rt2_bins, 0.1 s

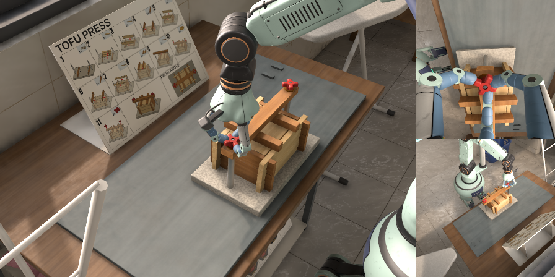R 352 143 165, -1 0 -100, 83 -55 0, 20, tips 0 -25 132, 13 8 131, -10 10 131. Base. Camera -28 767 848, 43 -60 -68, -81 -59 1

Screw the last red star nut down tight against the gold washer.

0 128 128 128 128 128 120 247 128 128 128 128 128 128 127 127 128 128 128 128
